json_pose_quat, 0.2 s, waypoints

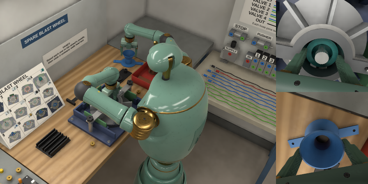R 549 -525 57, 1 1 -100, -92 -40 -1, 87. L 395 -36 88, 0 0 -100, -11 -99 0, 66. Base. Camera -318 1110 1438, 31 -66 -69, -88 -47 5
{"right": {"position": [0.549, -0.525, 0.057], "rotation": [0.006, -0.835, 0.550, -0.002], "gripper": 0.087}, "left": {"position": [0.395, -0.036, 0.088], "rotation": [0.001, 0.998, -0.057, 0.001], "gripper": 0.066}, "base": [0.000, 0.000, 0.000]}

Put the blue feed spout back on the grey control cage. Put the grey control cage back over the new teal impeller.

{"right": {"position": [0.549, -0.524, 0.074], "rotation": [0.005, -0.836, 0.549, -0.002], "gripper": 0.077}, "left": {"position": [0.395, -0.036, 0.090], "gripper": 0.056}}
